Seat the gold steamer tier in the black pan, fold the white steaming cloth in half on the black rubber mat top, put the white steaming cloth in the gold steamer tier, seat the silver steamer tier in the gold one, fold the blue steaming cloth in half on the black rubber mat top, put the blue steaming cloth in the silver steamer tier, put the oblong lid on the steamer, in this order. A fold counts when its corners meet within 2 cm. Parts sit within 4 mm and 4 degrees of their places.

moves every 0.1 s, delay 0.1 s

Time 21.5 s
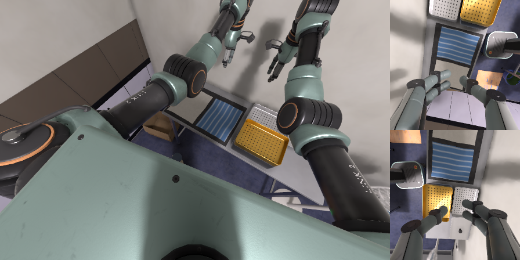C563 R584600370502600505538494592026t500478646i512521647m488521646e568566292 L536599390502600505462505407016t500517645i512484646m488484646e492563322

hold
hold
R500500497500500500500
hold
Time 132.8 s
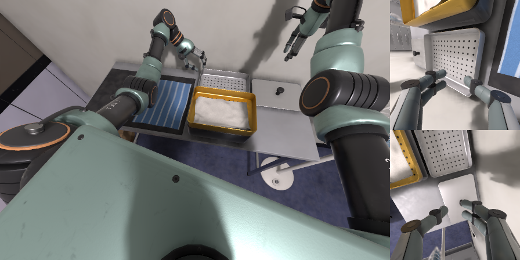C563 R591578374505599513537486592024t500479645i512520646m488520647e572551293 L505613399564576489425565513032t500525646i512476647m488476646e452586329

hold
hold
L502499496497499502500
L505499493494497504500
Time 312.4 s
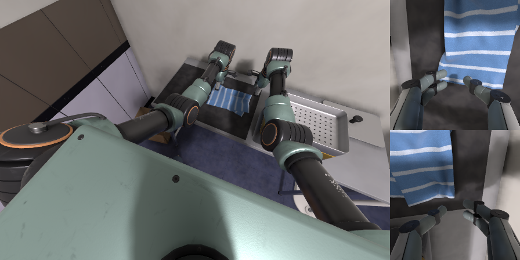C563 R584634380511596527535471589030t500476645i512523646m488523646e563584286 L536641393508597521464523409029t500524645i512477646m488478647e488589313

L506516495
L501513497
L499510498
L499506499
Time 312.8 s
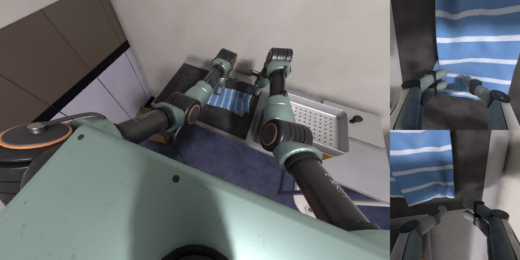C563 R584634380511596527535471589030t500476645i512523646m488523646e563584286 L537648392508598521464522409029t500524645i512477646m488478647e489588313

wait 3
L499499498
hold
hold
L500499499
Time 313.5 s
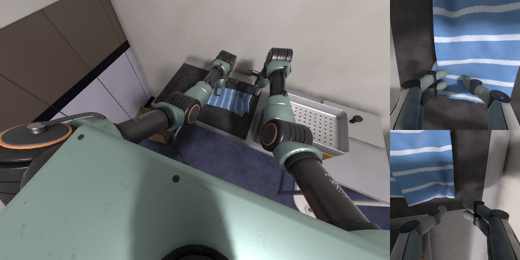C563 R584634380511596527535471589030t500476645i512523646m488523646e563584286 L537649393508598521464522409029t500524645i512477646m488478647e489588313

L502499503503500498500
L503498508506500497500
L504499511508500497500
L505498511508500497500
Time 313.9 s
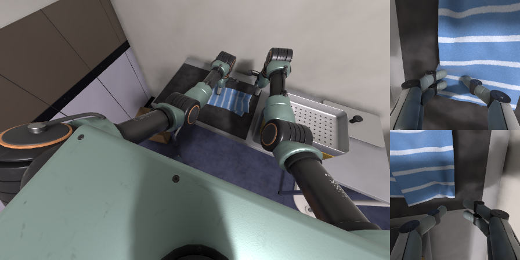C563 R584634380511596527535471589030t500476645i512523646m488523646e563584286 L539649396511595528465530411029t500524645i512477646m488478647e489589313

L505498510508500497500
L505499510508500497500
L505499510508500497500
L505499510508500497500
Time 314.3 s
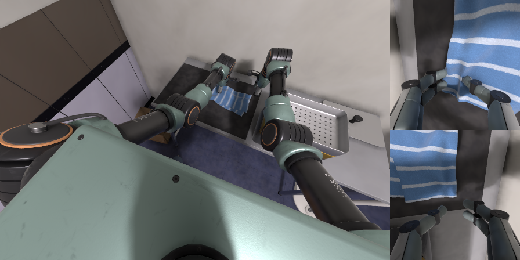C563 R584634380511596527535471589030t500476645i512523646m488523646e563584286 L541649402515591539467542415029t500524645i512477646m488478647e489590313

L505499511508500496500
L505499511508500496500t500500501
L504499510508500497500
L504499509508500497500
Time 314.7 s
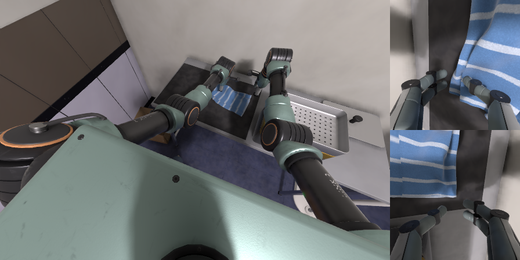C563 R584634380511596527535471589030t500476645i512523646m488523646e563584286 L544648407519585549469553421028t500523645i512477646m488478647e489590312

L502500505
L500500501
hold
Lt500502500
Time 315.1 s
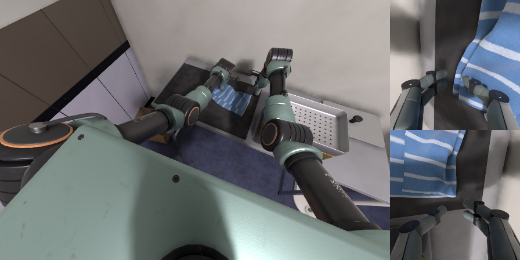C563 R584634380511596527535471589030t500476645i512523646m488523646e563584286 L545648409521583552470556423028t500523645i512477646m488478647e489590312

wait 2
R497499496499500501500 L499496499t500502501
R494499493497500501500 L499492498t500503501
R490499490495500502500 L498486498t500502500
R487498487493500503500 L497482496499500501500t500500499
R488498487493500503500 L494482492496500502500
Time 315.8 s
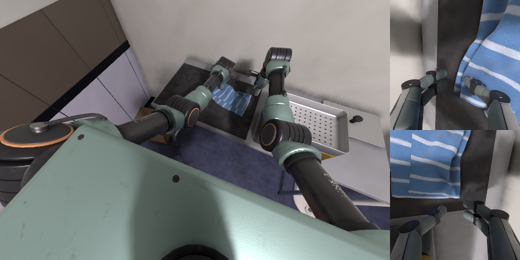C563 R581634377508597521535477591030t500476645i512523646m488523646e562584286 L544644409520583552470556423030t500525646i512477646m488478647e489591311

R490498489494500502500 L490484487492500503500t500499500
R492499492496500502500 L485489483488500504500
R494499494497500502500 L482491480486500506500
R494499494497500501500 L481492479485500506500
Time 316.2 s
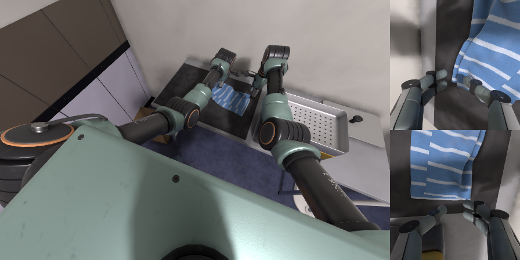C563 R577634373505599513536486592030t500476645i512523646m488523646e561583287 L539639403516590540467543416030t500524645i512477646m488478647e488591312

R495498494497500501500 L482492479485500506500
R495498495497500501500 L482492479485500506500
R496498495497500501500 L483492480486500506500
R497499495497500501500 L487494484489500504500
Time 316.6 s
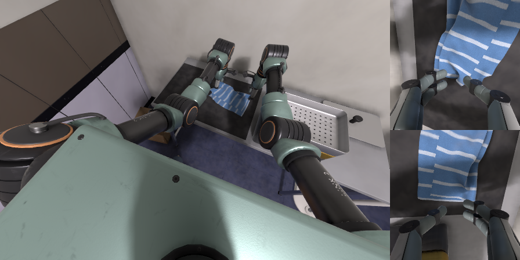C563 R575634372504600509536491593030t500476645i512523646m488523646e561582288 L532636393508598519464521409029t500524645i512477646m488478647e487589314

R498499496 L492496489493500503500
L496498494
hold
hold
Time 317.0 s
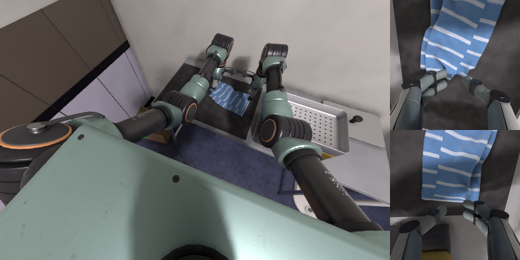C563 R574634371503600507536493593030t500476645i512523646m488523646e561581288 L529635390504599511464511408029t500524645i512477646m488478647e487589315

hold
hold
B499500500
B491501500
B476504500
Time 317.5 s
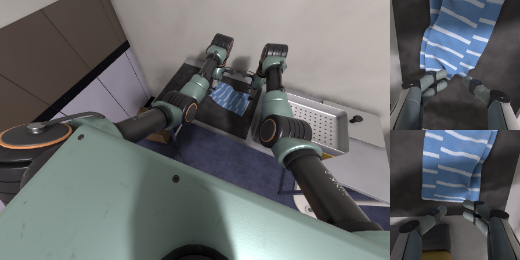C563 R574634370503600506536493593030t500476645i512523646m488523646e560581287 L528636389504599510464511407029t500524645i512477646m488478647e486588314

R498497496 L498497496500500500500 B461506500
B452507500
B452507500
B462506500
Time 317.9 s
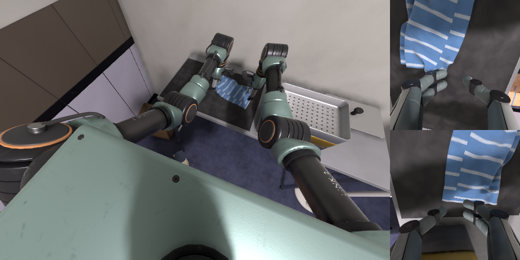C563 R574633371503600507536492593030t500476645i512523646m488523646e561582289 L529634390504599511464512408029t500524645i512477646m488478647e487589316

B476504500
hold
hold
hold
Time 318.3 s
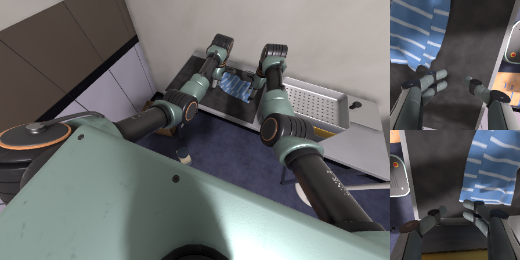C563 R574634371503600507536493593030t500476645i512523646m488523646e561580288 L529636390504599510464511407029t500524645i512477646m488478647e487587316

hold
hold
hold
hold
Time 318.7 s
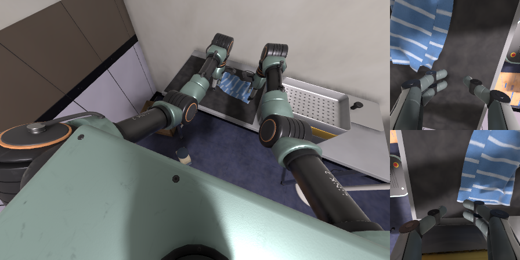C563 R574633371503600507536493593030t500476645i512523646m488523646e561581288 L529635390504599510464511408029t500524645i512477646m488478647e487588315

hold
hold
hold
R500500500502500500500 L501500503503500499500
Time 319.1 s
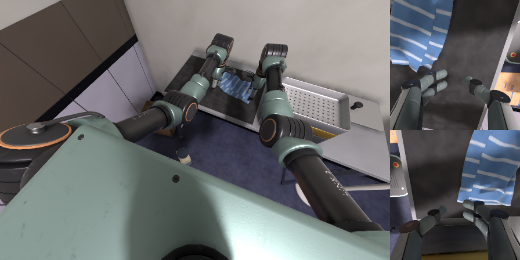C563 R574634371503600507536493593030t500476645i512523646m488523646e561581288 L529635390504599510464511407029t500524645i512477646m488478647e486588315

R502503502504500500500 L504502509506500497500
R504507506507500500500 L507505516510500496500
R505510509509501500500 L509507522514500495500
R505510510510501500500 L510508524515500494500
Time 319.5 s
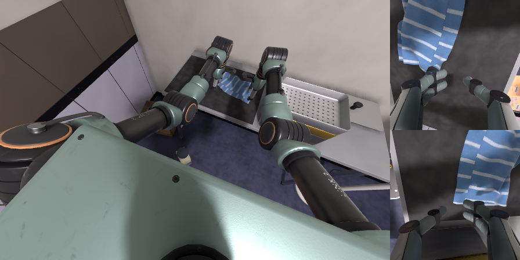C563 R576637374503599516537484592030t500476645i512523646m488523646e561584286 L532638398509597524465526410029t500524645i512477646m488478647e486589314

R505510510510500500500 L510508524515500494500
R505510510510500500500 L510508525516500494500
R505510509509500500500 L509508523515500494500
R505510507507500500500 L507509518512500495500
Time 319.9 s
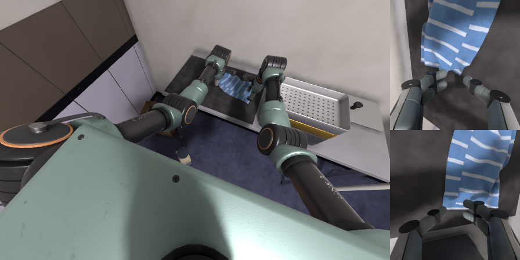C563 R578642380503595530537471588030t500476645i512523646m488523646e562589284 L537642409517588545468548418029t500524645i512477646m488478647e486590314

R502511504505500500500 L504509511508500497500
R500511501 L502509505
R500509499 L500509500501500499500
R500507498 L499507498
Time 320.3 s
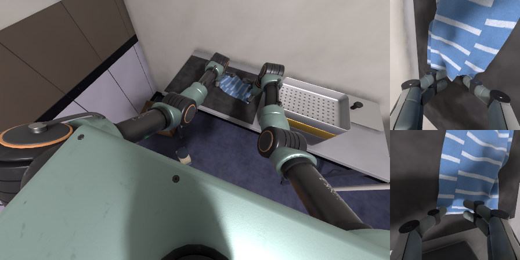C563 R579647381503594534537468587030t500476645i512523646m488523646e562590283 L538646413520584551469554422029t500524645i512477646m488478647e485590315

R499505498 L499505498
hold
hold
R500499499
L499500499
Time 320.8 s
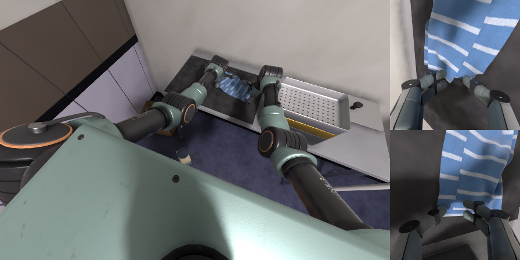C563 R579649381503594534537468587030t500476645i512523646m488523646e562590283 L538648413520584551470554422029t500523645i512477646m488478647e485590315

R500500498
R500501498
R500501498 L499499498
R500501496499501501500t500500501 L497500494499500501500
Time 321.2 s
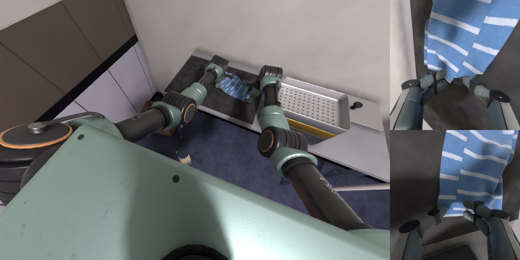C563 R579649382503594534537468587029t500477645i512523646m488523646e563590283 L538648413520584551470554422029t500523645i512477646m488478647e485590315

R501502494498501501500 L496500490497500501500
R501501492497500501500 L496500488496500501500
R501501492497499501500 L495500488496500502500t500502501
R501501492498499501500t500496501 L495500487496500502500
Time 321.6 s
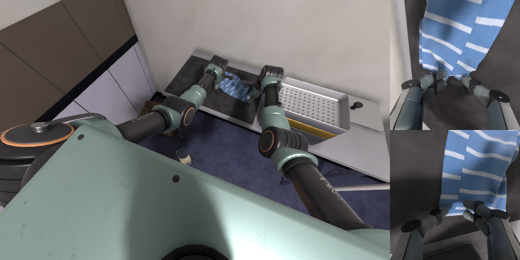C563 R579649379501595531538471588026t500480645i512523646m488523646e563590283 L536648409518587546468550419027t500522645i512477646m488478647e485593313

R501500491497500501500t500495502 L495500488496500502500t500503501
R500501491497500501500t500494502 L496500488496500502500
R500501493498500501500t500494502 L496500489496500501500t500505501
R500501494t500493501 L497500492
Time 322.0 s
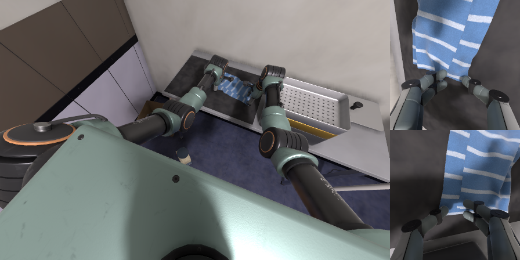C563 R579649377500596527538475589027t500479645i512523646m488523646e564591282 L535649404516590541467544416027t500522645i512477646m488478647e485595311

R500501496499500500500 Lt500505501
Rt500493501 Lt500505501
Rt500493502 Lt500506501
Rt500493502
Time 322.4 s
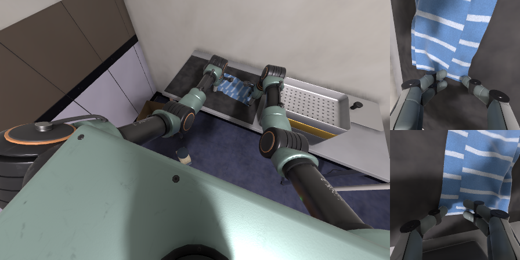C563 R579649377500596527538475589029t500478645i512523646m488523646e564590282 L534649403516590540467544416027t500522645i512477646m488478647e484596310

R499497497 L499496499
R499493497t500493502 L500492499t500506501
R500489501501500500500 L505487503501500500500t500505501
R500487505502500499500t500501499 L510485507502500500500t500499500
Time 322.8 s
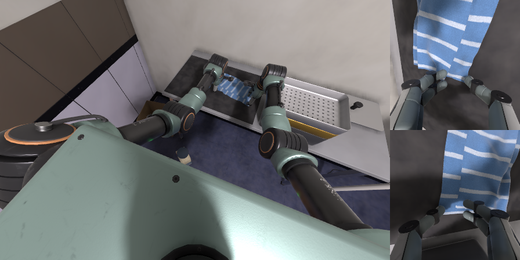C563 R579647377500596527538475589035t500471647i512523646m488523646e563591282 L535646404516590541467544416033t500528646i512477646m488478647e485594311

R500492506503500499500t500504499 L512492508503500500500t500497500
R500499505503499499500t500505498 L511500507503500499500t500496499
R501505502t500504499 L505506504
R500508500 L501508501
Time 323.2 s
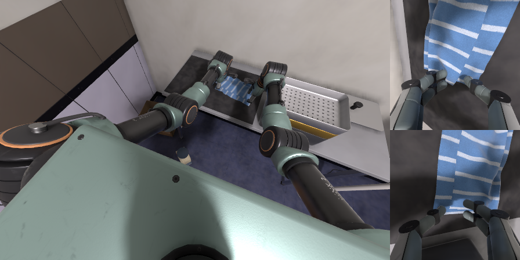C563 R579647379501595530537472588031t500475645i512523646m488523646e563589283 L539646407517589543468546417030t500524645i512477646m488478647e487589314

R499508499t500501500 L499507499t500499500
R499505499 L499505498
R500502498
hold
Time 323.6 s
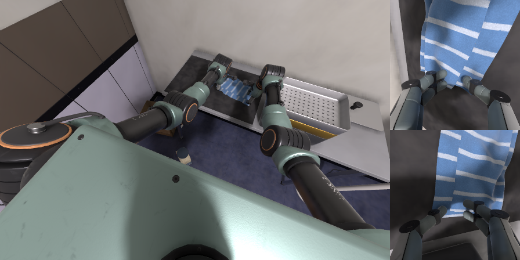C563 R579649380501595530537472588029t500477645i512523646m488523646e564589284 L540648408517588544468547418029t500523645i512477646m488478647e487588315

L499500499
R500501499
hold
Rt500499501
hold
Lt500501501
L500501499
hold
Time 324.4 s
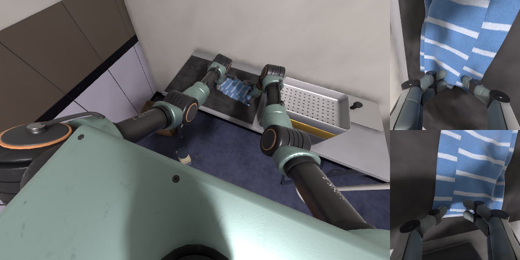C563 R579649380501595530537472588029t500477646i512523646m488523646e564589284 L540649408517588543468547418028t500523645i512477646m488478647e487588315

R500501497 L499501496499500501500
R500502494499501500500 L497501492497500502500t500502500
R500502491497501501500 L496501488495500502500
R500501489497500501500 L496500486494500502500t500505501
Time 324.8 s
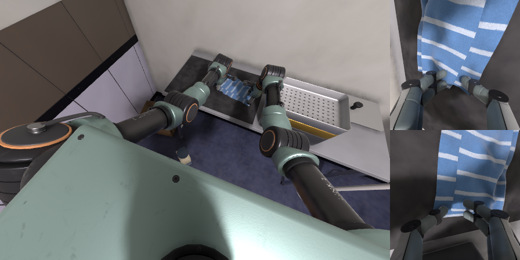C563 R579649378500596528538474589027t500479645i512523646m488523646e564590283 L539649405515591540467542416026t500521645i512477646m488478647e487589314

R500500488497500501500t500496501 L496500485494500502500
R499501488497500501500t500496501 L496500486494500502500t500506501
R499501489497499501500t500495501 L496501486494500502500t500506501
R499501490497499501500 L496500487495500502500
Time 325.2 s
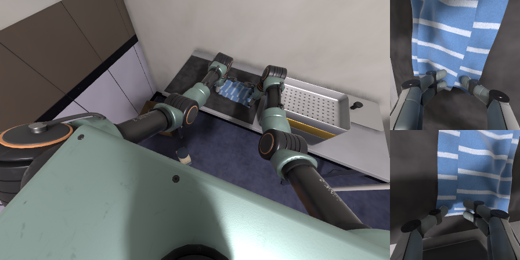C563 R579650374498597524538478590027t500479645i512523646m488523646e563592281 L537649399512594532466534412027t500522645i512477646m488478647e487590313

R499501490497500501500 L496501487495500502500t500506502
R499501489497500501500t500495501 L496501486494500503500t500506502
R499501489497499501500t500494501 L496501486494500503500
R499501490497499501500 L496501486494500502500t500507502
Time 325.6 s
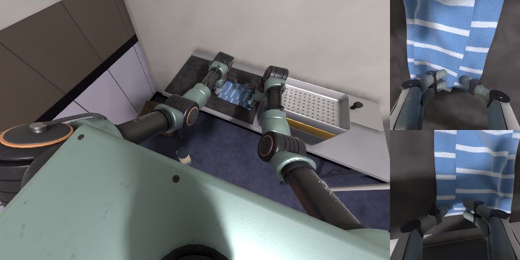C563 R579650370497598520538482591029t500477645i512523646m488523646e563594280 L536650394508597524464525410028t500523645i512477646m488478647e488590313

R499501490497500501500 L495501486494500502500
R498501490497500501500 L495501486494500502500
R498501489497499501500 L496501486494500502500
R499501489497499501500 L496501486494500502500
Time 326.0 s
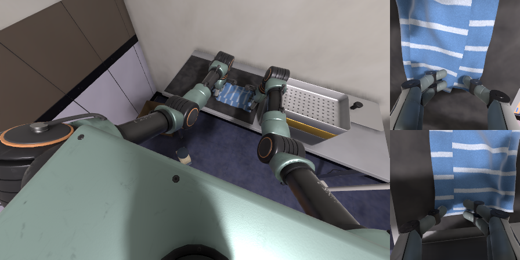C563 R579650366495599516538487592030t500476645i512523646m488523646e563595279 L534650389506599515464516408029t500524646i512477646m488478647e488591312

R499501492498500501500 L497501489496500502500
R499501495 L498501494498500501500
R499501497t500496502
L499500498
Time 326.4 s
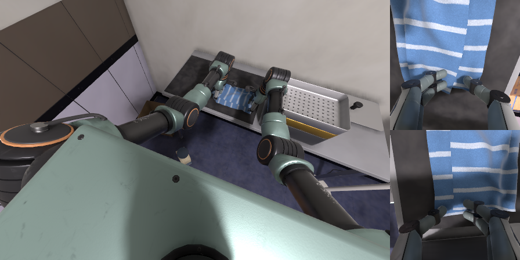C563 R579650365495599514538489592030t500476645i512523646m488523646e563596278 L533650386504599511464512408030t500524646i512477646m488478647e488591312

Rt500496502
hold
Lt500504501
R499500498t500496501 L500498499
R499496498 L499495498
R499490499 L500489499
R500482502500500499500t500499500 L500482500t500498499
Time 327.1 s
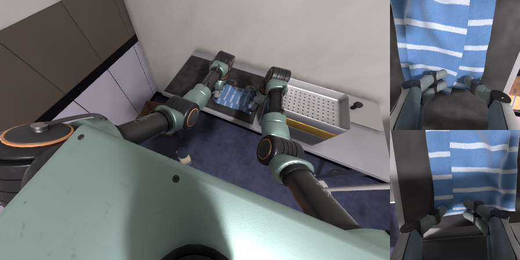C563 R579649364494599514538489592033t500473647i512523646m488523646e563596278 L533649386504599511464512408033t500528647i512477646m488478647e488591311

R501476505500500497500t500503499 L500476502t500496499
R502474510499500494500 L500474504501500499500
R502477512499500493500 L501476505
R502482510499499494500 L500482504501500500500
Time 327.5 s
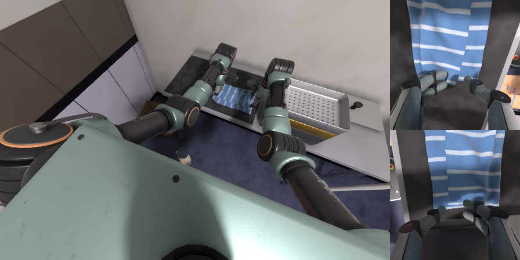C563 R580639368501599513537488592031t500475646i512523646m488523646e562589283 L533639388505599512464513408030t500525646i512477646m488478647e489589313

R501489505 L500489502501500500500
R500494501500500499500 L500494500
hold
hold
